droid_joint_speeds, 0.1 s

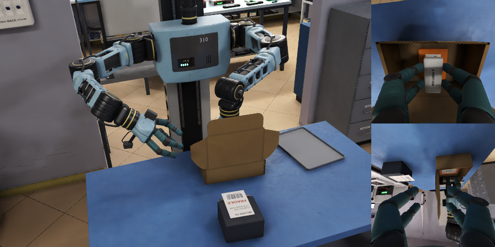R joints 90 50 -89 68 138 -69 -160, 601 -189 909, 14 78 -61, -98 18 0, 53, tips 19 -35 131, 19 35 131, -19 35 131, -19 -35 131. L joints 94 5 -99 61 98 -84 -37, 542 -2 803, 0 0 -100, 5 100 0, 30, tips 19 23 130, 19 -23 131, -19 -23 130, -19 23 130. Torso joints 549. Base. Camera 1437 -310 1461, -85 16 -50, 22 97 -7

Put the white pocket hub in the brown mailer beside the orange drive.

[0.00, 0.00, 0.00, 0.01, 0.00, 0.00, 0.00, 0.52, 0.000, 0.000, 0.000, 0.000, 0.000, 0.000, 0.000, 0.000, 0.000, 0.000, 0.000, 0.000, -0.16, -0.01, -0.05, -0.02, -0.11, 0.13, 0.00, 0.87, 0.000, 0.000, 0.000, 0.000, 0.000, 0.000, 0.000, 0.000, 0.000, 0.000, 0.000, 0.000, 0.000, 0.000, 0.000, 0.00]
